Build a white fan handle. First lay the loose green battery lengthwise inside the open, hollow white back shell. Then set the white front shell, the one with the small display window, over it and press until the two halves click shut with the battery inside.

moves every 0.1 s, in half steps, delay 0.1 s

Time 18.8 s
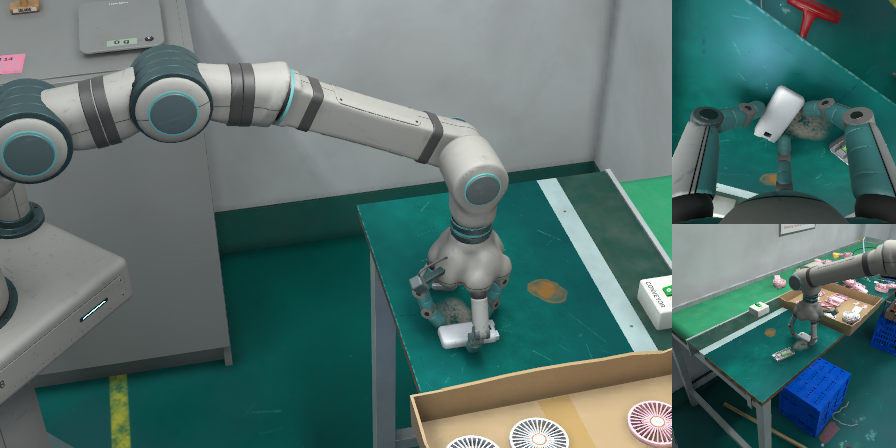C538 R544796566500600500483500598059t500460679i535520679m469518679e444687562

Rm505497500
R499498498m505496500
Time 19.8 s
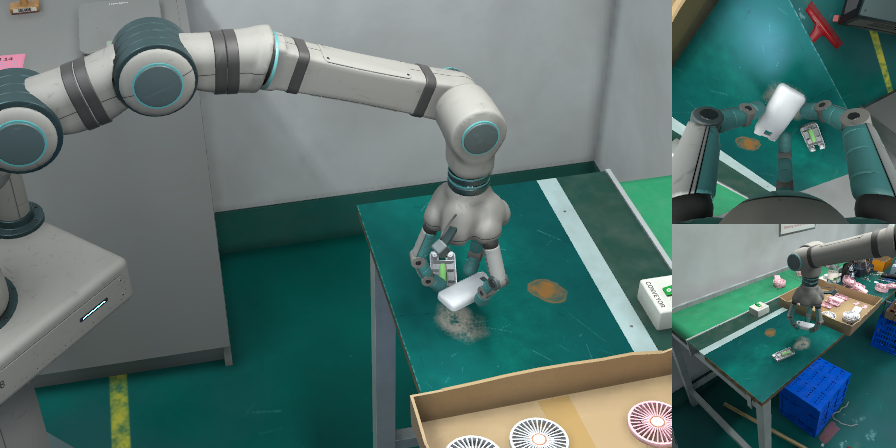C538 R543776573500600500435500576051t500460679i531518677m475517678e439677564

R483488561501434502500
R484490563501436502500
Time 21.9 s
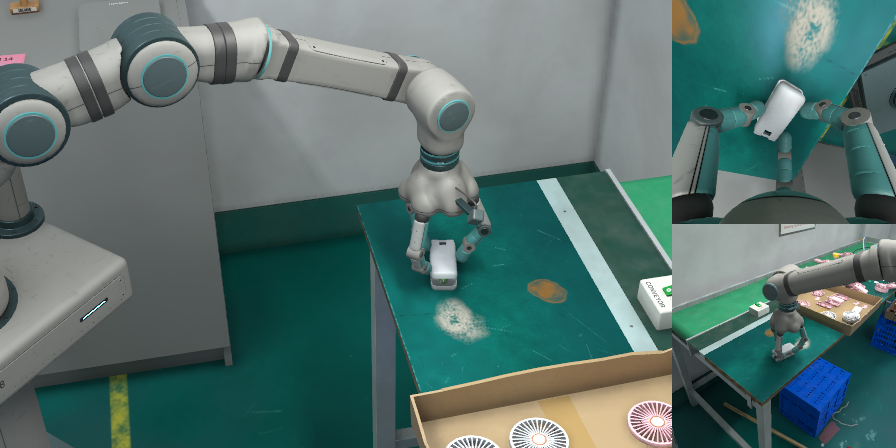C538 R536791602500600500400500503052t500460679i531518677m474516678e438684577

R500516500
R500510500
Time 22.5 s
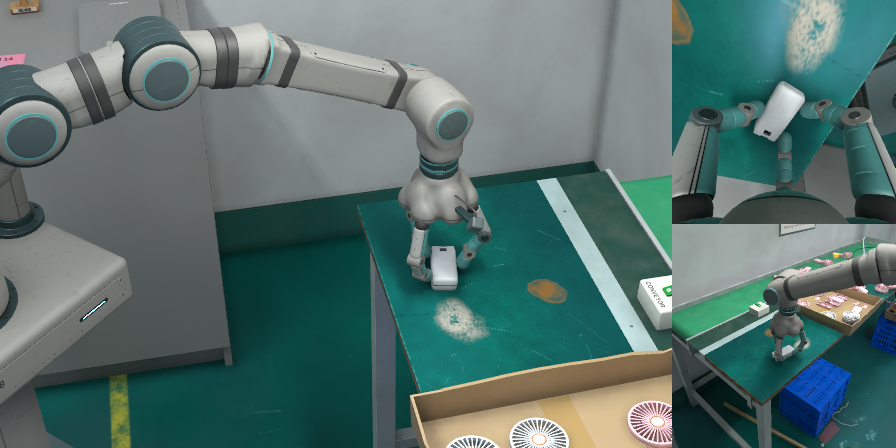C538 R536793602500600500400500503053t500459679i532518677m474517678e438685577

Rt500495500i505503500m495503500
Rt500493500i508505501m485507501
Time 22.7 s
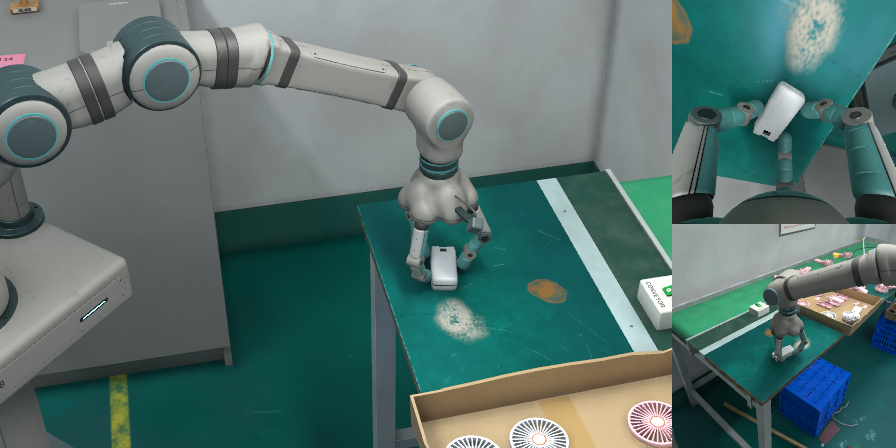C538 R535794602500600500400500503056t500457679i533519677m473518678e438685577

Rt500496500i505503502m488505501
Rt500500499i503502501
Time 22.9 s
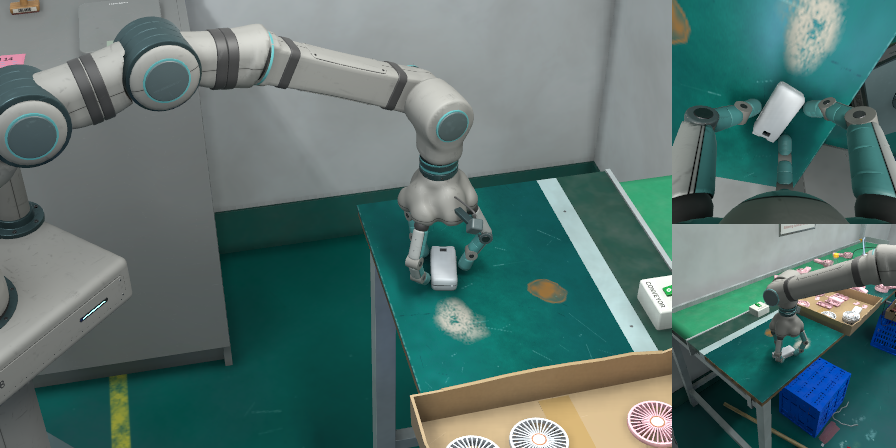C538 R535794602500600500400500503071t500452679i538522678m463522679e438685577

R500496500t500502500i501501501
R500486500t500502500
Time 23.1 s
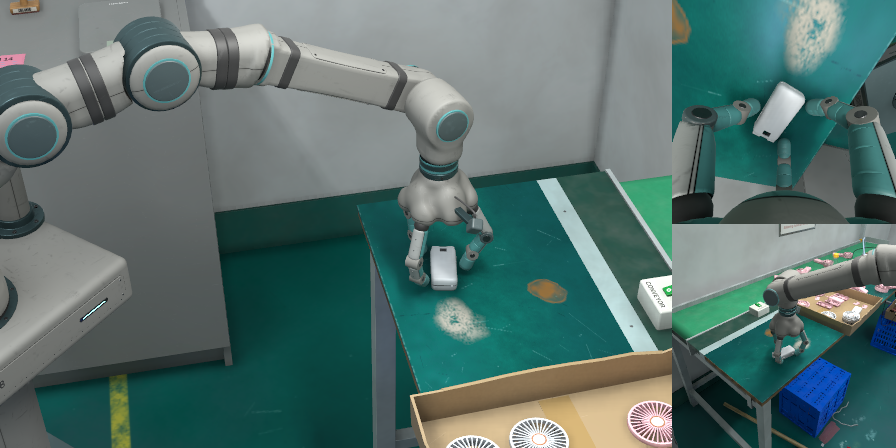C538 R535794602500600500400500503072t500453679i539522679m461523679e438685577

R502476499
R503474501
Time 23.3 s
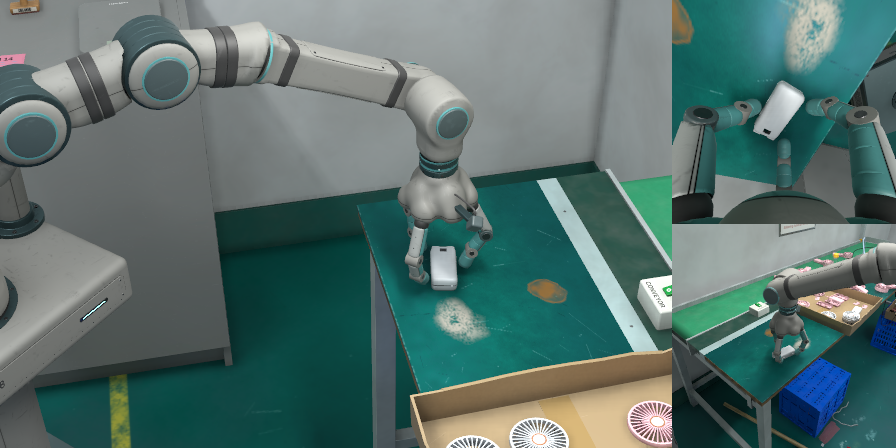C538 R536791602500600500400500503072t500454679i539523679m460523679e438684577

R503478498t500506500i495497500m506497500
R511484496t500512500i489494500m511494500
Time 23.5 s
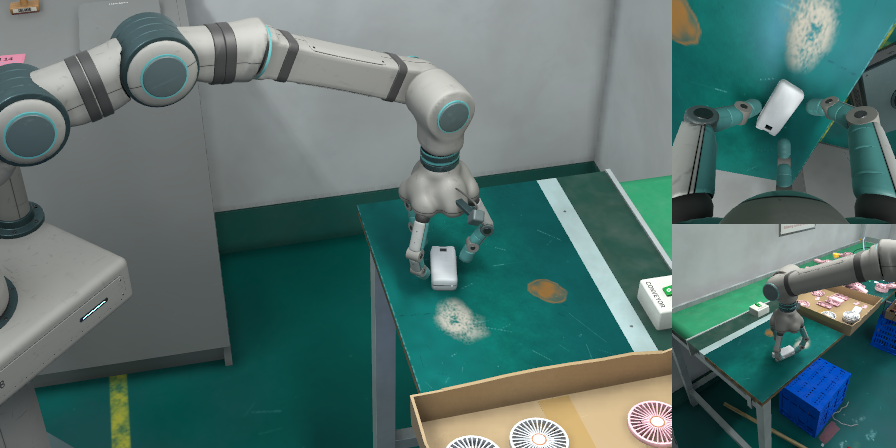C538 R536789602500600500400500503070t500455679i539522679m461523679e438683577

R518492492t500512500m511494500
Rt500512500i489494500m511493500
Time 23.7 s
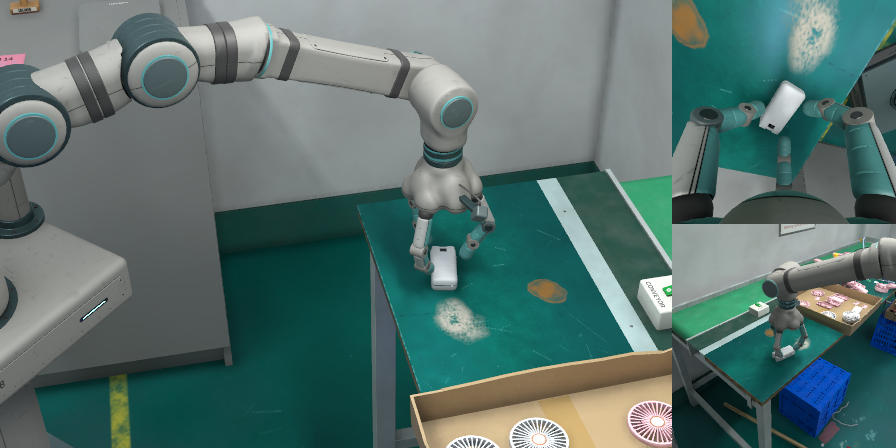C538 R538788601500600500400500503053t500464679i531518679m469518679e439685577

R503500498t500512500i489494500m511493500
Rt500512500i489494500m511493500
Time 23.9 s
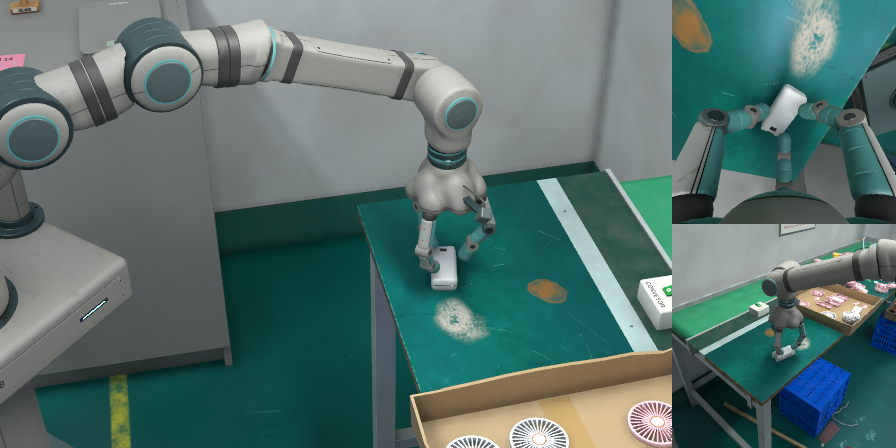C538 R538788600500600500400500503040t500471679i526515679m474515680e439685577

Rt500512500i489493500m511493500
Rt500503499i496497498m505497498
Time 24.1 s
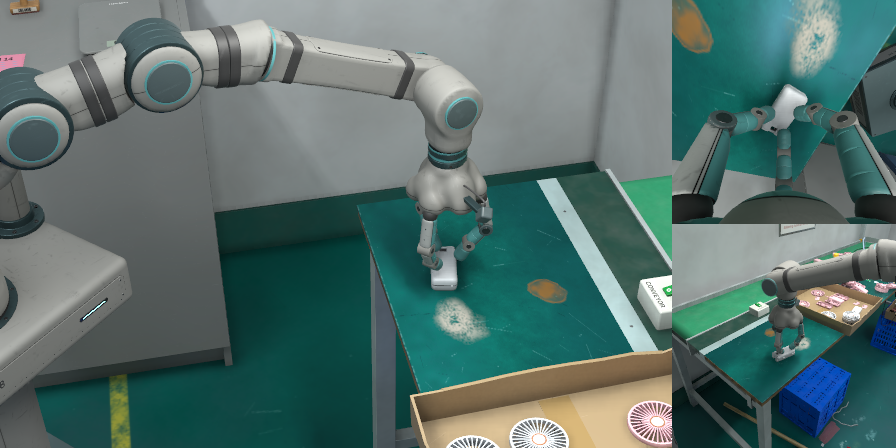C538 R538788600500600500400500503028t500477679i521512679m479512680e439685577

Rt500506497i492495496m508495496
R500502500t500505500i495497500m506497500
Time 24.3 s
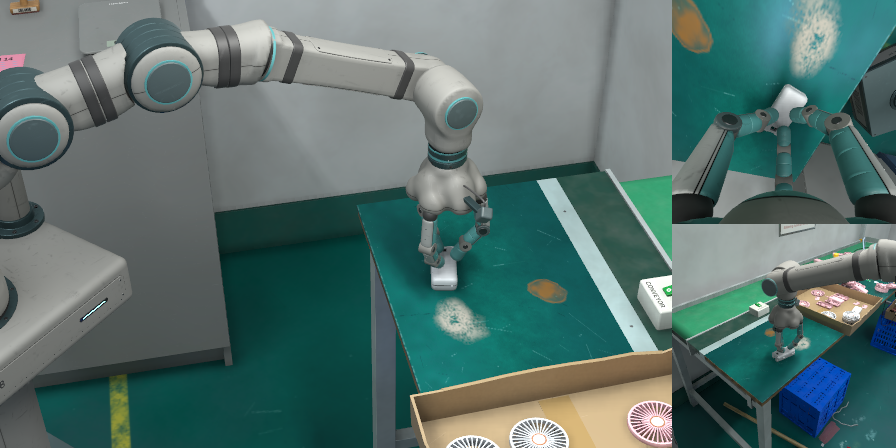C538 R538788600500600500400500503018t500480678i516509678m484509678e439685577

R501504502t500503501i498499501m503499501
R501504502t500502502i499499502m502499502
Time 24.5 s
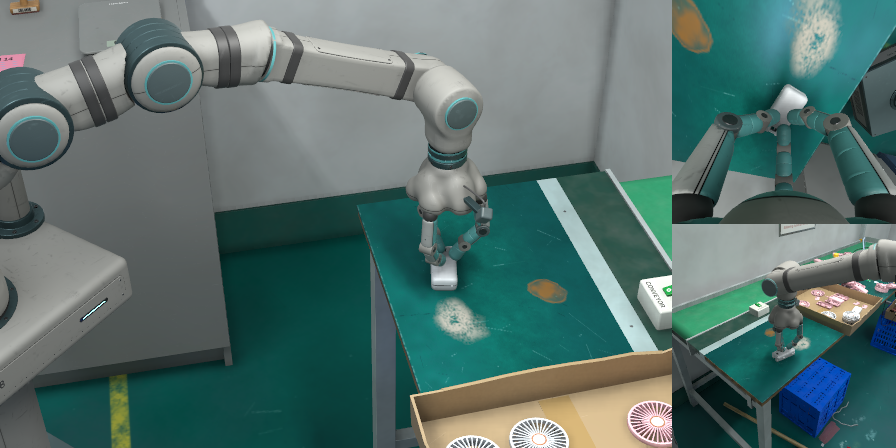C538 R539788601500600500400500503011t500484679i513508679m488507679e439686577

R500504500t500504500i496498500m504498500
R500504500t500505500m505497500
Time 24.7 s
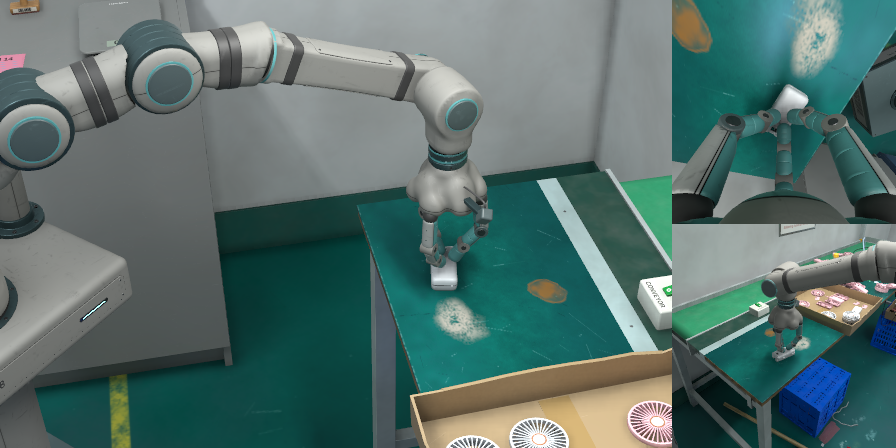C538 R539789601500600500400500503009t500485679i513507679m488507679e439686577

R500506500t500506500i495498500m505497500
R497510499t500505500i496498500m505497500
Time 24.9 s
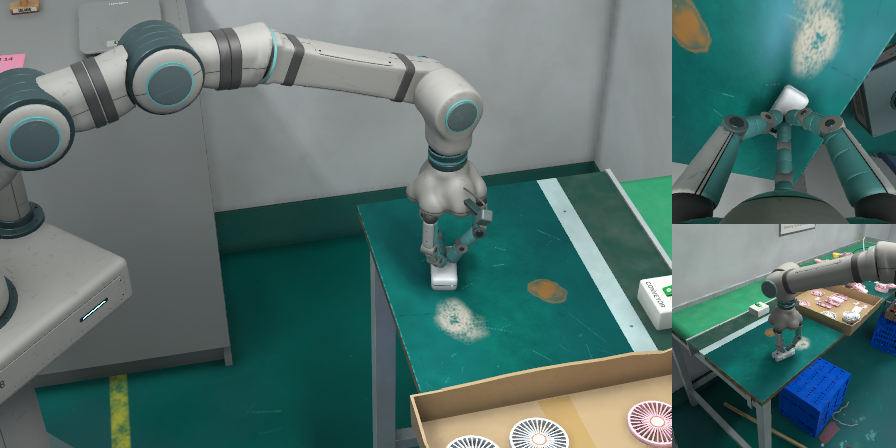C538 R539790601500600500400500503003t500489679i510506679m491505679e439686577

R495516499t500505500i496498500
R496522498t500503498i497498498m503498498
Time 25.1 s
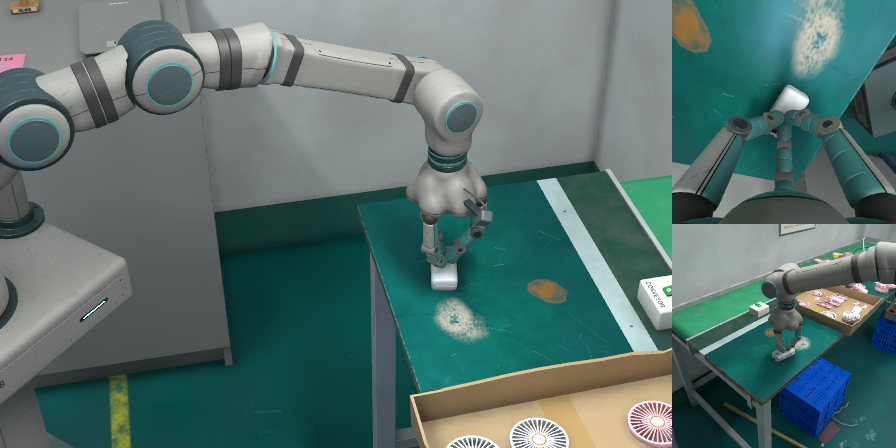C538 R539789601501600500400501503000t500490680i510505680m493505680e439686577

R500526496t500506497i494497496m506496496
R501528495t500509495i489494493m511493493
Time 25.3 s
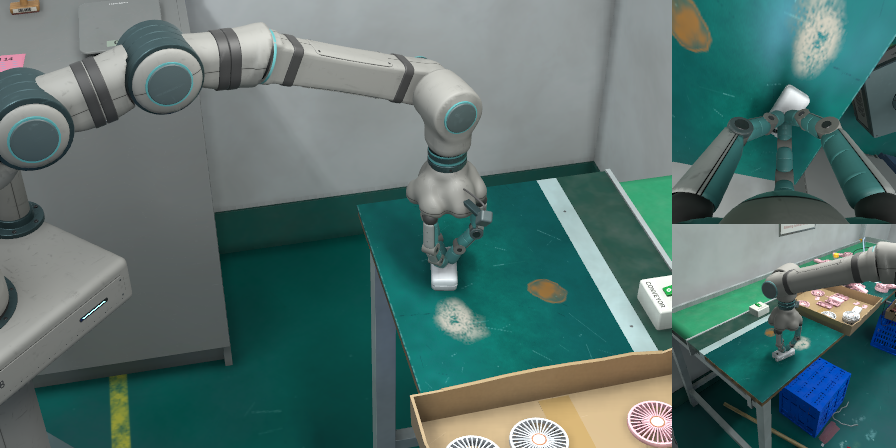C538 R539790601501600501400501503000t500491679i509505679m493505679e439687577

Rt500512494i485491491m515490491
R488528495m515490491
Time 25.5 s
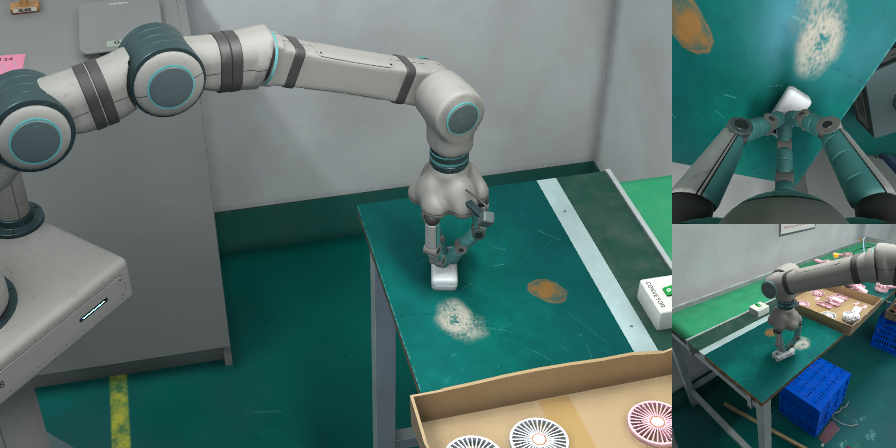C538 R540790601501600501400501503000t500492679i508505679m494505679e440687577

R477528497
R475530496
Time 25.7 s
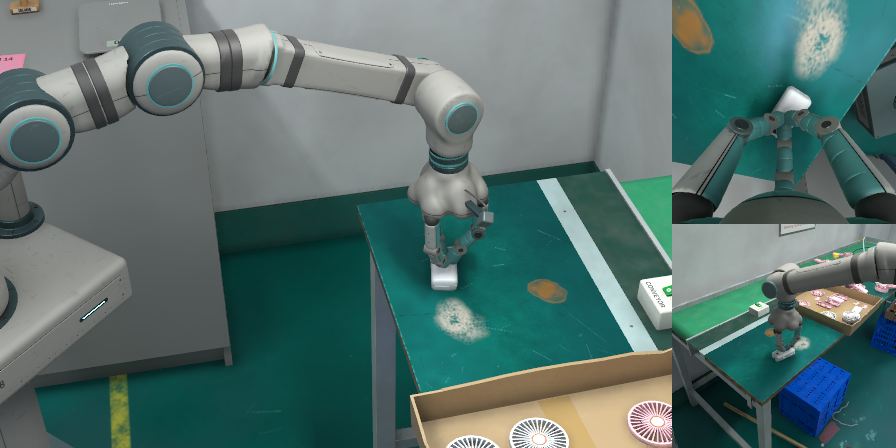C538 R539790601502600501400502503000t500491679i508504679m494504679e439685577

R479532496
R485538495
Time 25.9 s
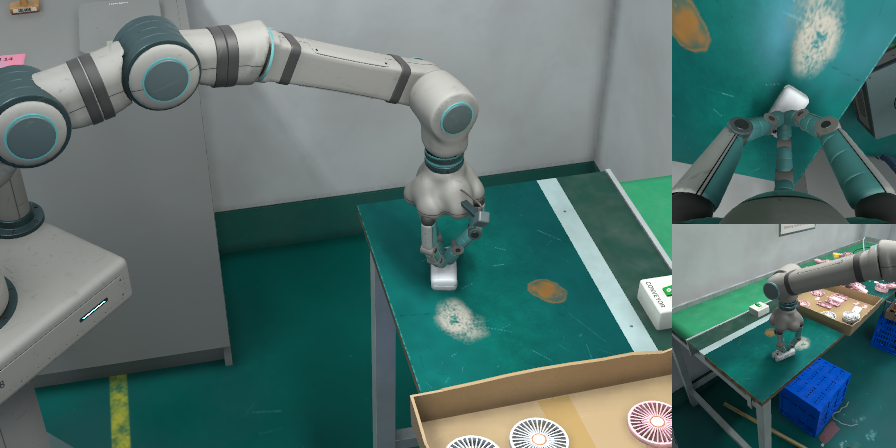C538 R538790601502600501400502503000t500491679i508504679m494504679e438684577

R490546494
R489552493
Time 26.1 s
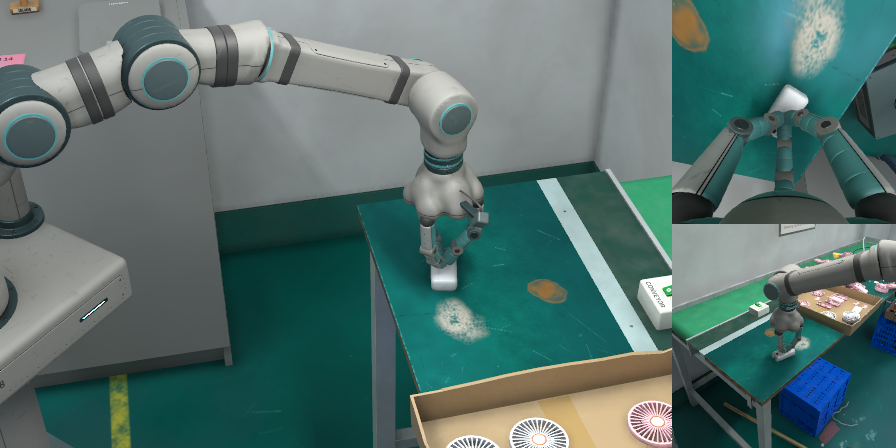C538 R538790601502600501400502503000t500492679i508504679m494504679e438685577

R485562490
R482568490
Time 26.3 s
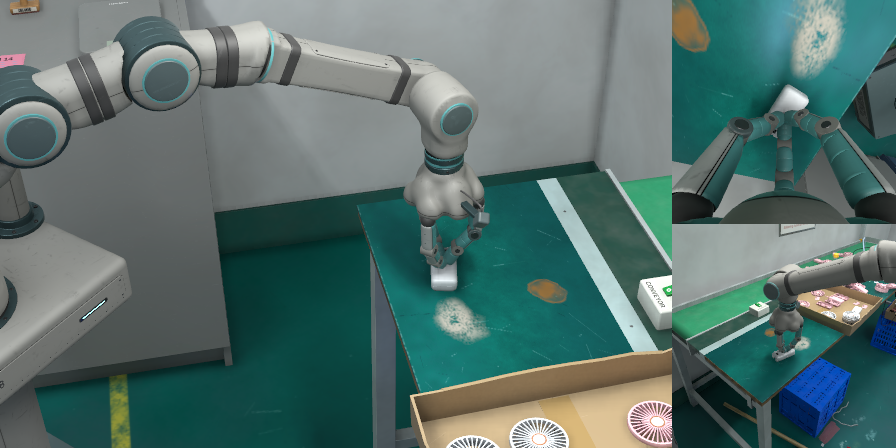C538 R538790601502600501400502503000t500492679i508504679m494504679e438685576

R481572491
R481574491
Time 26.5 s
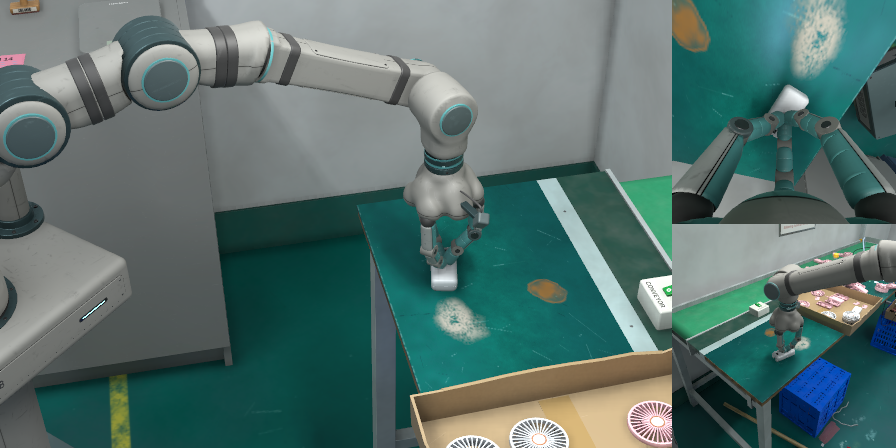C538 R538790601502600501400502503000t500492679i508504679m494504679e438684576

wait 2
R484560493
R490544494
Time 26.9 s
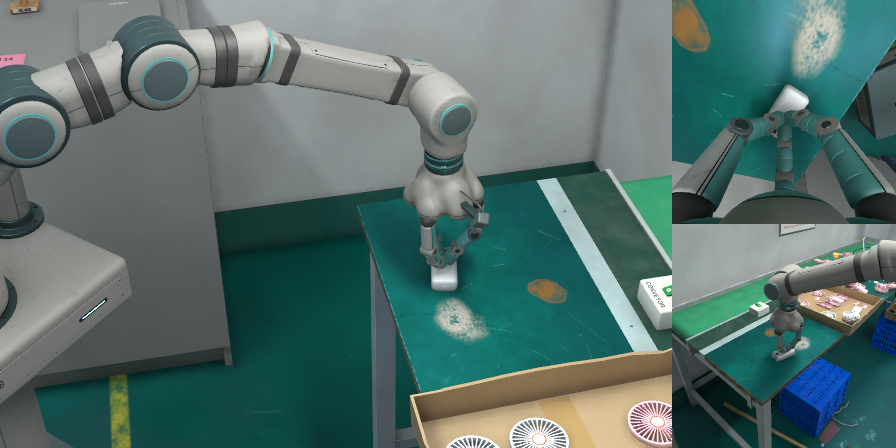C538 R538790601502600501400502503000t500492679i508504679m494504679e438684576

R495526496
R499508498t500511494m514491491
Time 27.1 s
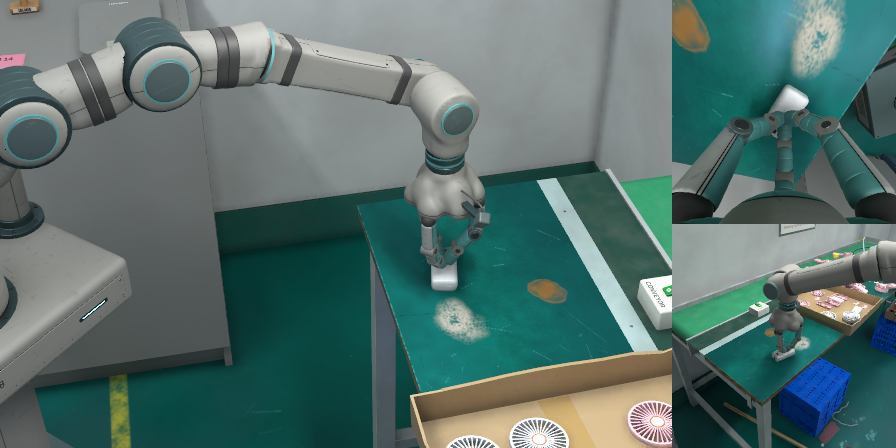C538 R538790601501600501400501503000t500492679i508504679m494504679e439686577

R502496499t500499498i497499496m502498496
R500486500t500480500i517510500m481510500
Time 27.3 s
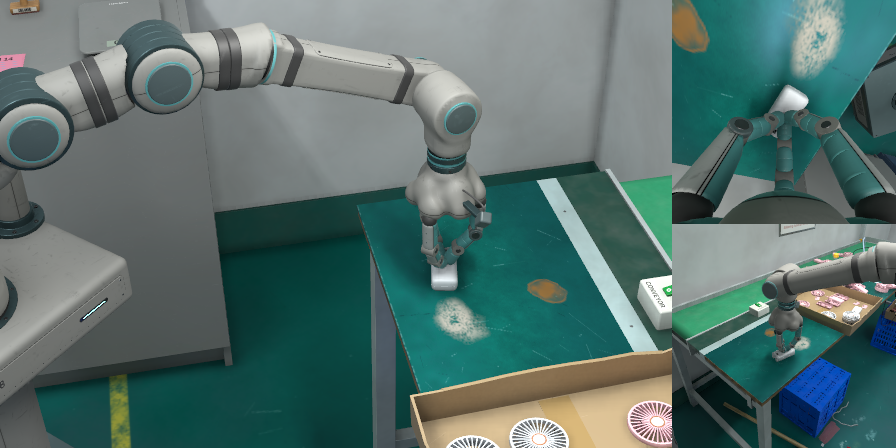C538 R538790601500600500400500503000t500491679i509504679m493504679e439686577

R497482502t500467501i531518500m468518500
R494484501t500467500i531518501m468519501
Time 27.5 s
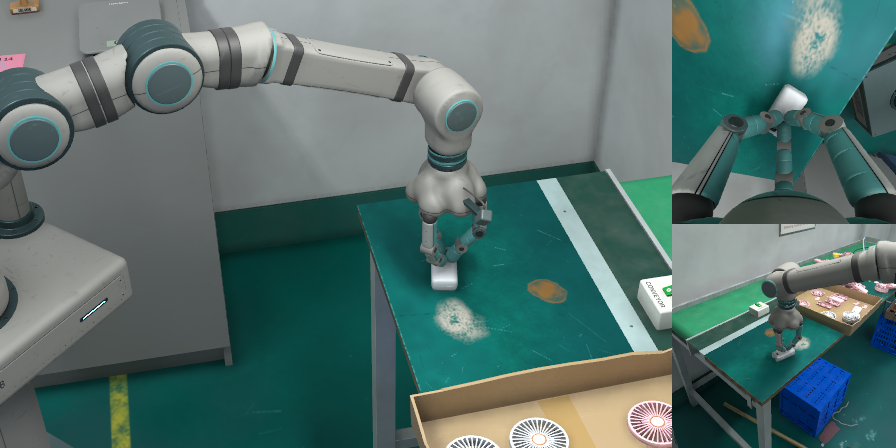C538 R538788601500600500400500503028t500475679i520511678m481511679e439685577

R490492499t500478499
R493490500
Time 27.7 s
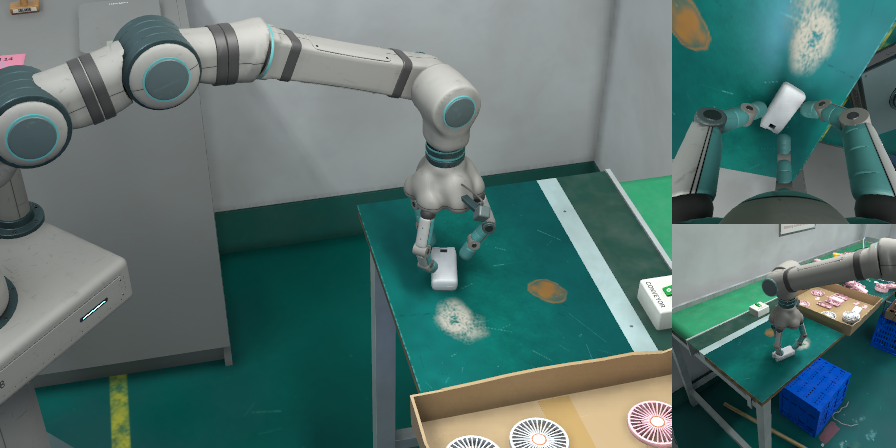C538 R537787601500600500400500503062t500459679i536520679m465520679e438684577

R493492500
R494494501
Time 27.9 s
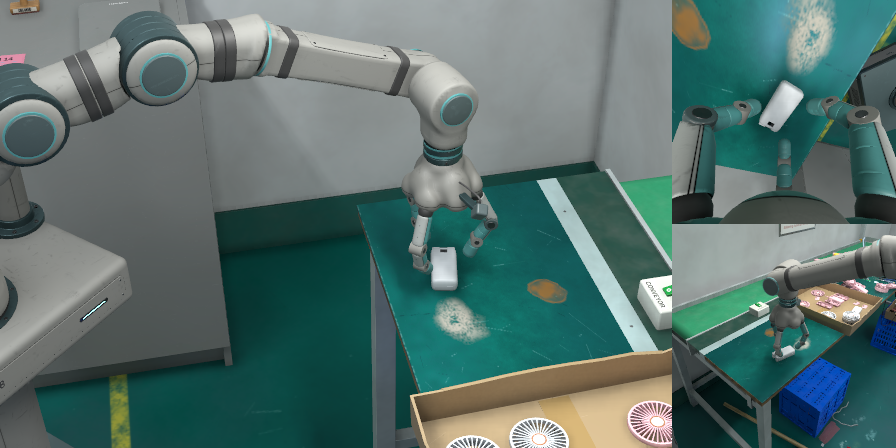C538 R536786601500600500400500503074t500453678i541523679m460524679e437682576

R496494500
R497496499
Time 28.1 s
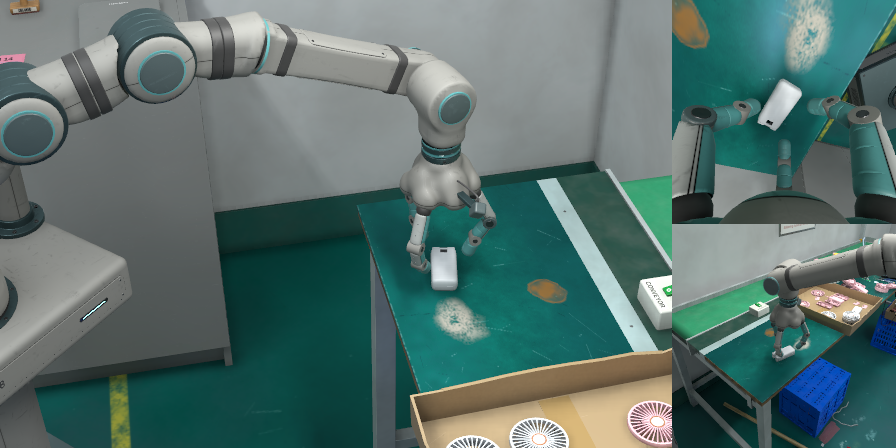C538 R536786601500600500400500503075t500453678i541523679m459524679e437682576

hold
hold
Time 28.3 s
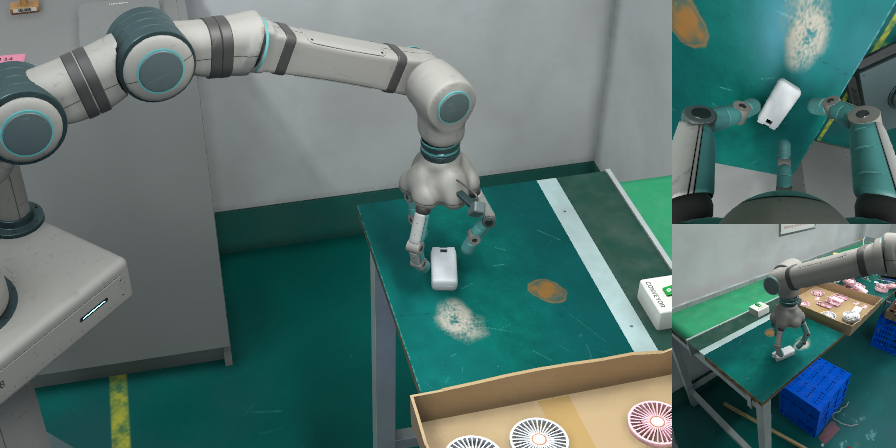C538 R536785601500600500400500503075t500453678i541523679m459524679e437681576

R499516498500502500500
R499530498500504500500
R499536498500504500500
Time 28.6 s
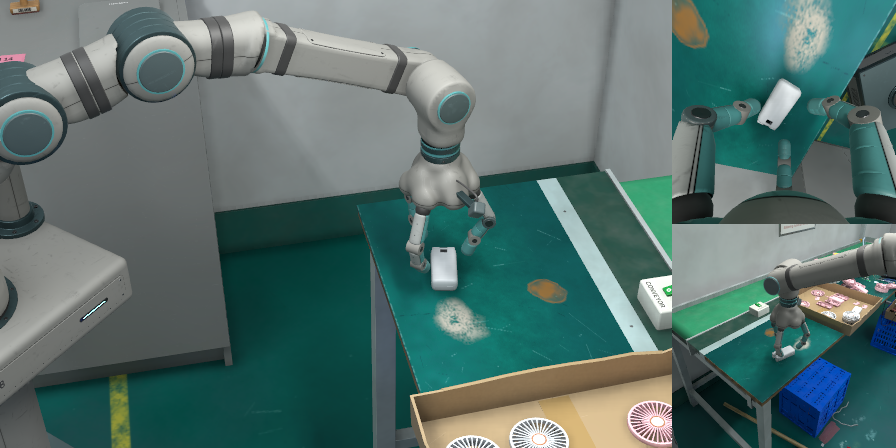C538 R536786601500600500400500504075t500453678i541523679m459524679e437682576

R500528500t500504500i496498500m504497500
R500522500
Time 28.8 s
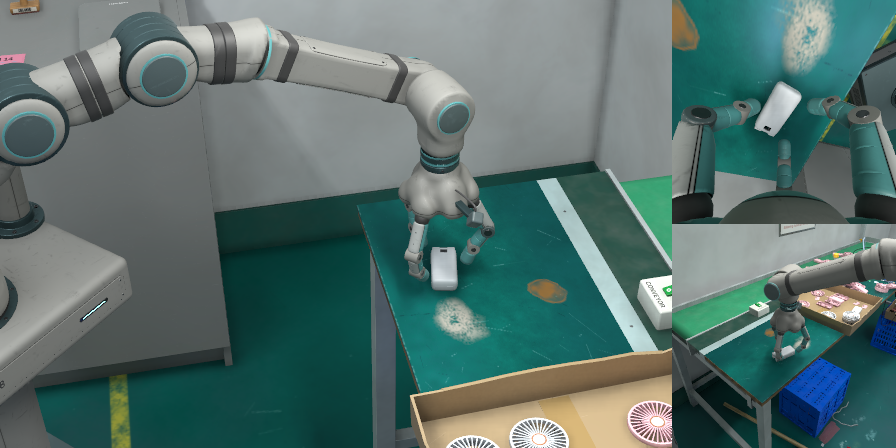C538 R536791600500600500400500506075t500453678i541523679m459524679e438684577

R500516500i496498500m504497500
Rt500504500i496498500m504497500
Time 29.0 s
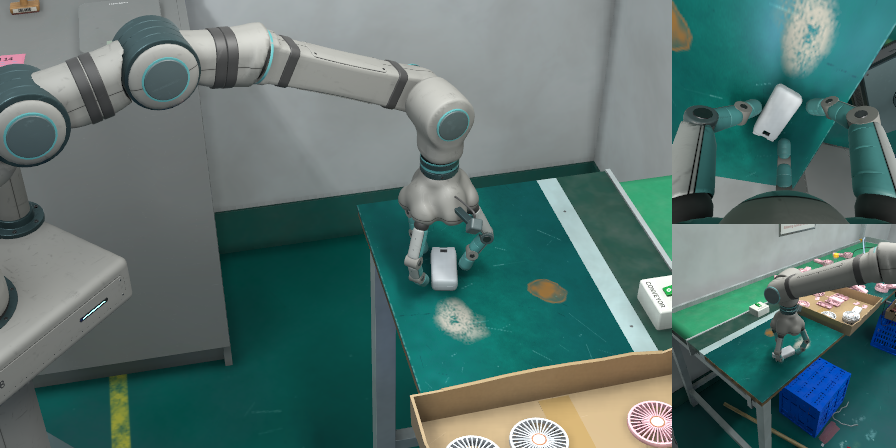C538 R536794601500600500400500506068t500456678i538522679m463522679e438685577

Rt500504500i496498500m504497500
Ri496498500m504498500
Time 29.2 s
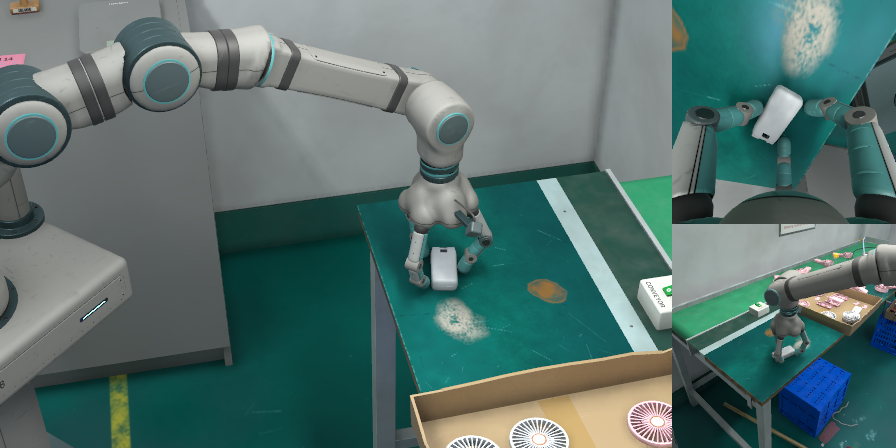C538 R536794600500600500400500506064t500458678i536521679m464520679e438685577

Rt500504500i496498500m505498500
Rt500499500i496498500m505498500
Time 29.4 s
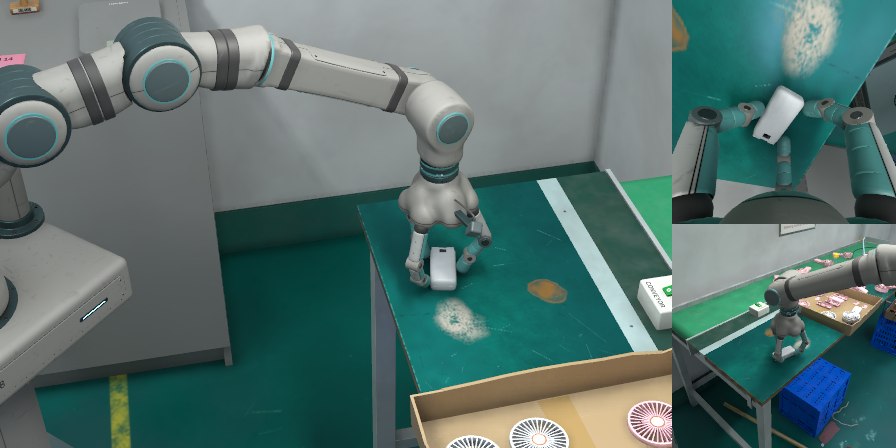C538 R536794600500600500400500506060t500459679i534520679m467519679e438685577

Ri496498500m500499500
Ri496497500
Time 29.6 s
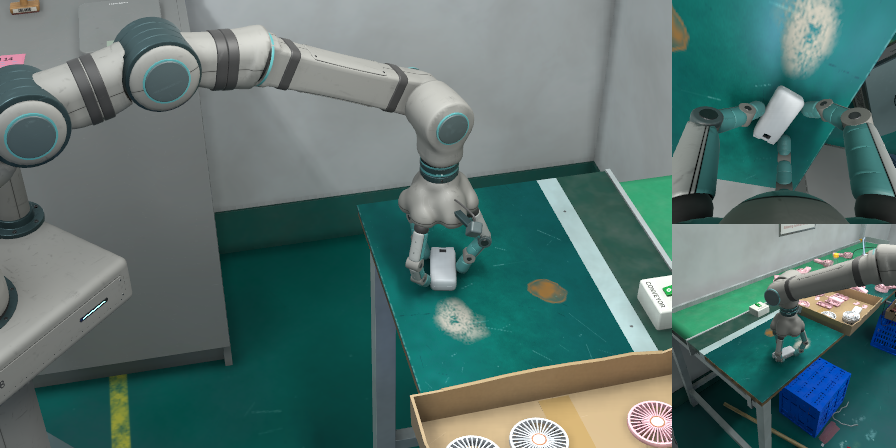C538 R536794600500600500400500506057t500459679i532519679m469519679e438685577

Ri496497500
R500496500i496497500
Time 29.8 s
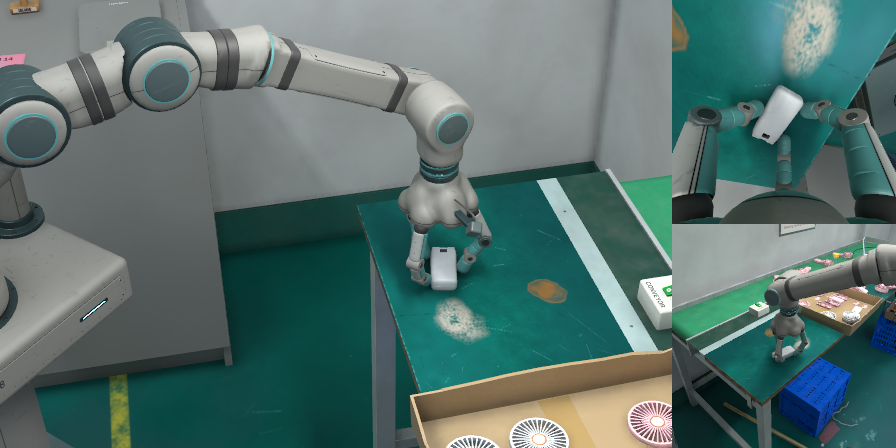C538 R536794600500600500400500506057t500458679i530518679m468518679e438685577

R500494500i495497500
R500490500t500501500i498499499m502499499
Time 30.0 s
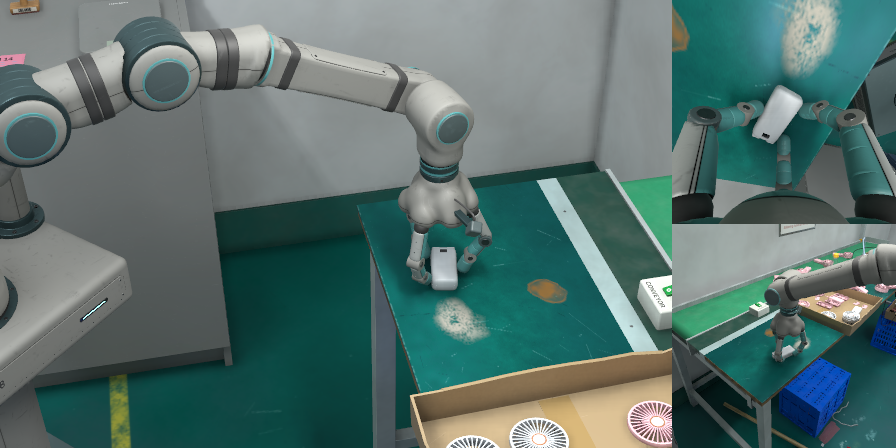C538 R536794600500600500400500506056t500458679i529517679m467518679e438685577

R500488500t500505499i496497498m507497498
R500486500t500506498i495496497m508496497
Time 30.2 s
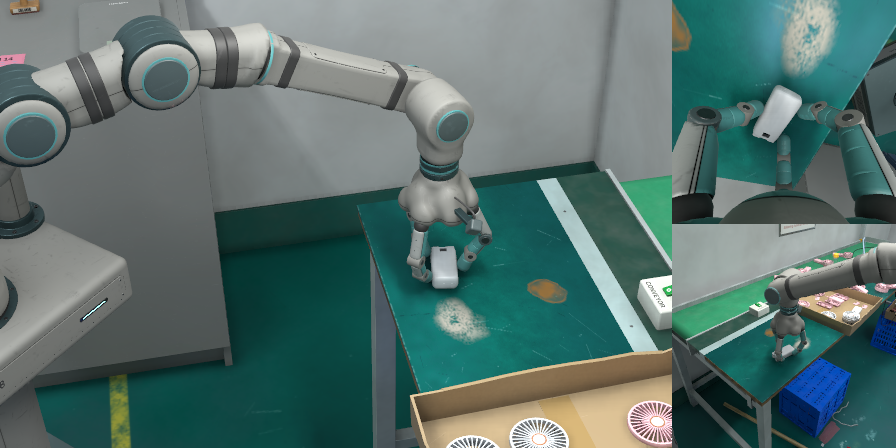C538 R536792600500600500400500506053t500458679i527516679m469518678e438684577

R500488500t500506498
R500492500i496496498m503497499
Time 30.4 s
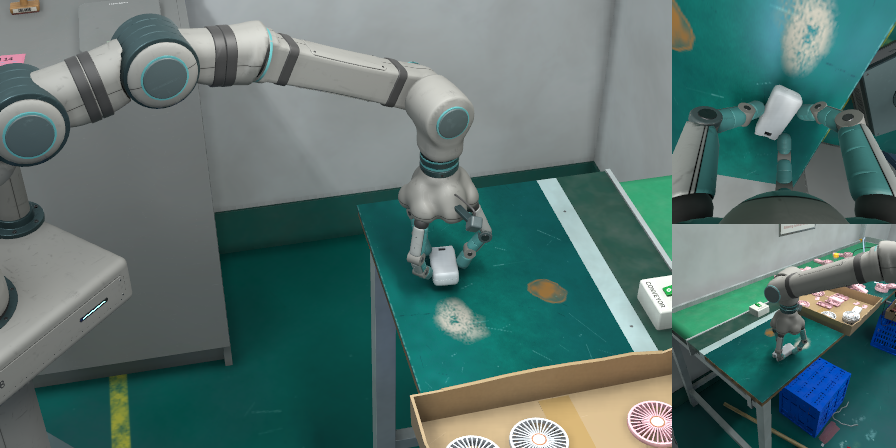C538 R536791600500600500400500506048t500460678i526516678m474516677e438683577

Rt500505499i496495498m500498500
Ri497495498m502499500
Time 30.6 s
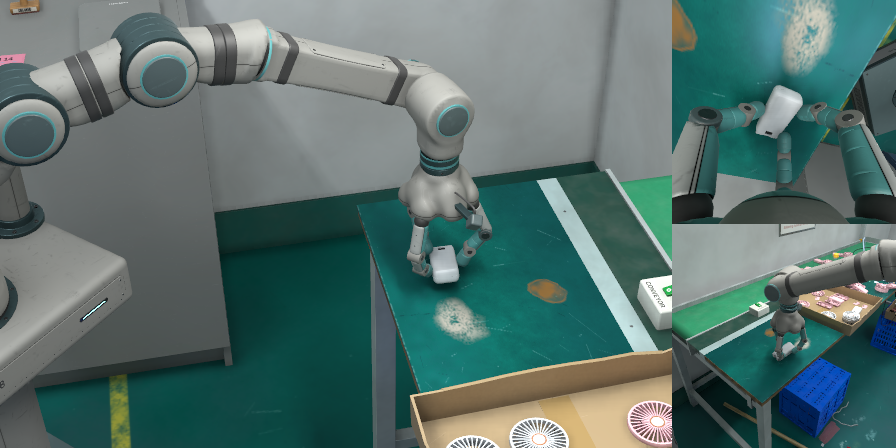C538 R536791600500600500400500506047t500460678i525516678m474515677e438683577

hold
R500500500
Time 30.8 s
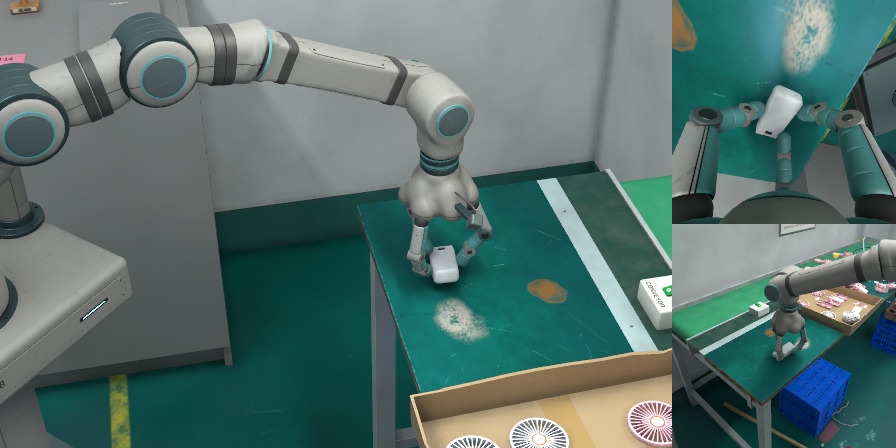C538 R536791600500600500400500506047t500460678i525516678m474515677e438683577

R500508500
R500518500
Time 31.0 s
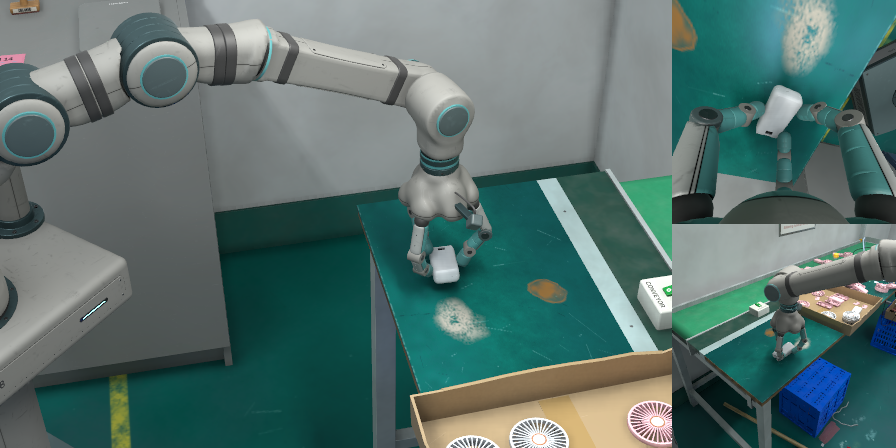C538 R536791601500600500400500506047t500460678i526516678m476516677e438684577

R500520500
R498518501t500503499i499498500m499498500
